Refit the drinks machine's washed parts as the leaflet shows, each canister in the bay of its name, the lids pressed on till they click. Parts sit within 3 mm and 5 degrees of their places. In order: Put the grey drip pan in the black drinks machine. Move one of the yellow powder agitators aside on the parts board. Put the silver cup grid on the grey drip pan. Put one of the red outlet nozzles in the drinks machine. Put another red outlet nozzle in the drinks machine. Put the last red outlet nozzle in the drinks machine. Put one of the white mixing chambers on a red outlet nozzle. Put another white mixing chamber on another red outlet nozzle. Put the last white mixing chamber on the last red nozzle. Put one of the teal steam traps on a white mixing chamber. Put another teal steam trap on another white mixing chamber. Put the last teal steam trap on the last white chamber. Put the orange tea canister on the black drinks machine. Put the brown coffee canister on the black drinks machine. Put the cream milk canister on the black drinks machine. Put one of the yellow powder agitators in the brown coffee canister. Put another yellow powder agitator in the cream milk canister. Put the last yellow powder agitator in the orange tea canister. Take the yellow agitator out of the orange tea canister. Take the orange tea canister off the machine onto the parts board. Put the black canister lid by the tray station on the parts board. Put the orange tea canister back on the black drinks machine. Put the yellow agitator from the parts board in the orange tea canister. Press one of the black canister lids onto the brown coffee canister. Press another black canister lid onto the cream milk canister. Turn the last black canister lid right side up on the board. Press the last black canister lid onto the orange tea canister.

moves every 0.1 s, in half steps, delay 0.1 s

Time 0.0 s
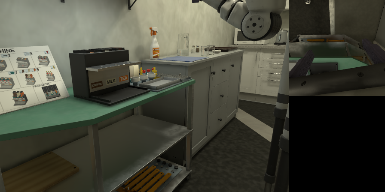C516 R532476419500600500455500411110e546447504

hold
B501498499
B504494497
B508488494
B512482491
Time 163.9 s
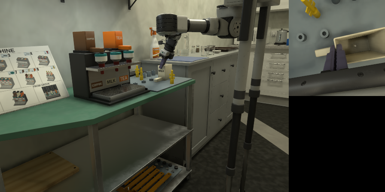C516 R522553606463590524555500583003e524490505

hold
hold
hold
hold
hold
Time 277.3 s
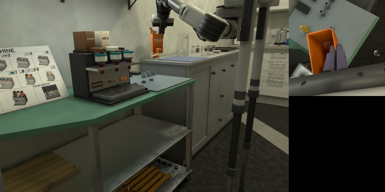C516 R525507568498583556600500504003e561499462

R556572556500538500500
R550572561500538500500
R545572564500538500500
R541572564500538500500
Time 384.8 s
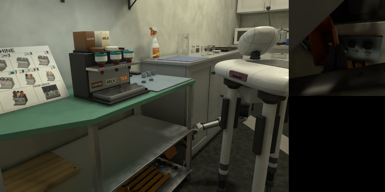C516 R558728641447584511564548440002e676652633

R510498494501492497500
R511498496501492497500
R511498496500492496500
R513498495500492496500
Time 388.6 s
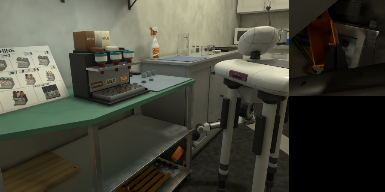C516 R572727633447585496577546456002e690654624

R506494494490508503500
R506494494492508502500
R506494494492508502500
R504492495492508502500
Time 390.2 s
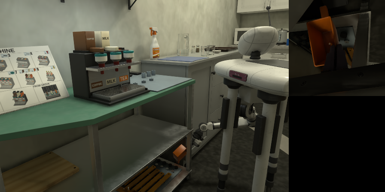C516 R575723630443582490562534429002e696656617

R505496497493508499500
R504498495493510499500
R503498496493508499500
R503498496493508499500
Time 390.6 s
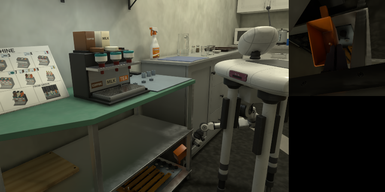C516 R576723629443581489557530424002e697657616

hold
hold
R500498500
hold
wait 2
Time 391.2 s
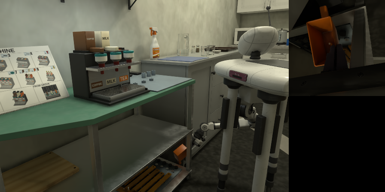C516 R577723629443581489556529422002e697657615

R502500499499502498500
R506502499496506497500
R506502499495508498500
R508502498494508497500
R508500498495508496500
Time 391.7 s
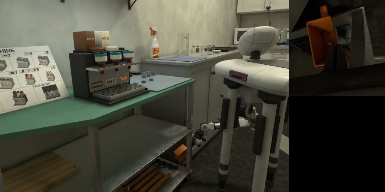C516 R578723629444582489553525419002e697658614

R507500501495506496500
R507502501496506497500
R507502501496508497500
R506500499495508496500
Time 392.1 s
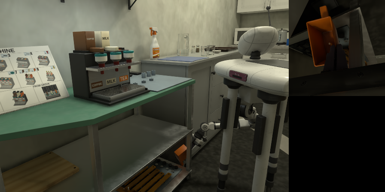C516 R579724628446583489549521416002e698658614

R507498501495508496500
R508498502496508497500
R508498502498508497500
R506498503498508497500
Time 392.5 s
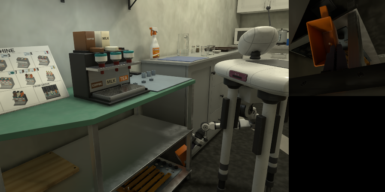C516 R581723629447585490544517412002e698658613

R506496503498508497500
R508496502498508497500
R508494502499508494500
R509494504499508494500
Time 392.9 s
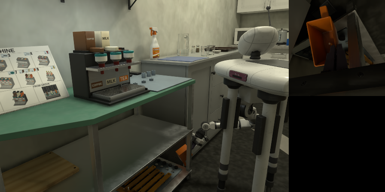C516 R582723629449586492540515410002e699658612

R509492504500508496500
R511490503500510496500
R512488505499512494500
R515486506501514493500
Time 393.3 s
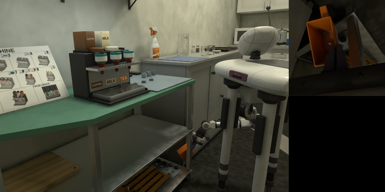C516 R584721630453588494535513407002e699658612

R517484506500514491500
R521482504500512491500
R522482506498512492500
R527480508498512492500
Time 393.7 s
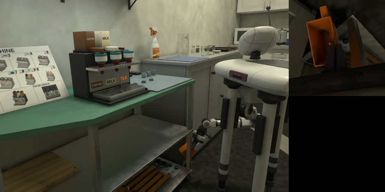C516 R588718631458591498527510404002e701657612

R530476508497514490500
R538472511495514491500
R546470509493514492500
R558472509493512495500
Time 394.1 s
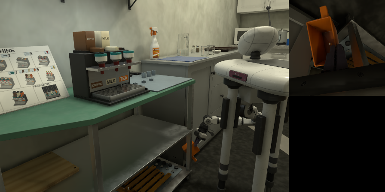C516 R595713633464593500516506401002e705652611

R565474510489512497500
R569484509492510502500
R569494509495506507500
R568510508501504511500
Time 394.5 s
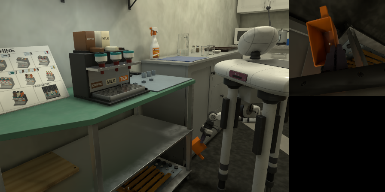C516 R609708634465594497508500400002e715647601

R564520508507504512500
R557524503513504511500
R546522500514502508500
R527514499509500504500
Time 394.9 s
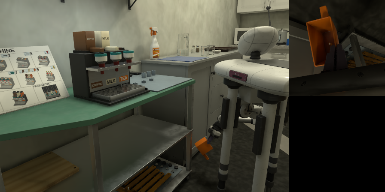C516 R622712635457590503506506400002e723646583

R509506500
hold
hold
hold
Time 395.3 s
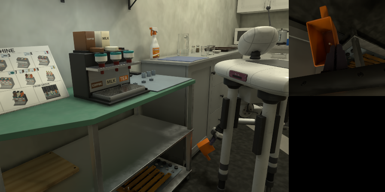C516 R624714635456590505506509401002e724645582

R500496500
R500490500e498498492
R500482500e498492492
R500476500e500478496
R500470500e502468499
